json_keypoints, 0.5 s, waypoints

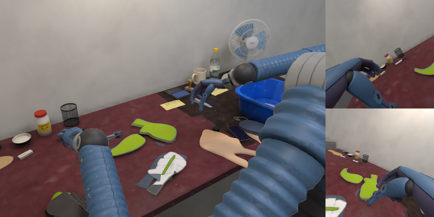R 616 49 944, 12 52 -85, 97 11 21, 20, tips 16 16 144, 15 69 142, 6 34 80, -9 31 71. L 618 571 928, 44 -9 -89, -88 -23 -41, 92, tips 15 12 141, 23 -95 143, 6 -95 142, -10 -96 137. Camera -229 779 1550, 73 -48 -49, -56 -83 -2
{"right": {"points": [601.8, -12.9, 1046.2, 596.4, 46.8, 940.3, 635.7, 51.4, 948.6], "thumb": [16.1, 16.2, 144.4], "index": [15.2, 69.3, 142.1], "middle": [5.8, 33.9, 80.3], "ring": [-8.7, 31.5, 70.5]}, "left": {"points": [565.3, 580.9, 1035.0, 569.1, 557.6, 904.7, 667.6, 583.4, 951.0], "thumb": [15.3, 12.3, 141.2], "index": [22.7, -94.5, 142.5], "middle": [5.7, -94.8, 142.2], "ring": [-10.3, -95.5, 137.2]}}

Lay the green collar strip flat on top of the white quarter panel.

{"right": {"points": [602.0, -13.2, 1045.5, 596.3, 46.4, 939.5, 636.0, 51.0, 947.9], "thumb": [14.7, 13.6, 144.2], "index": [14.7, 69.7, 142.0], "middle": [6.0, 34.3, 80.9], "ring": [-8.8, 32.0, 70.3]}, "left": {"points": [565.3, 580.2, 1034.8, 569.0, 558.3, 904.2, 667.7, 583.5, 950.8], "thumb": [15.3, 12.4, 141.2], "index": [22.7, -94.7, 142.5], "middle": [5.5, -94.7, 142.2]}}
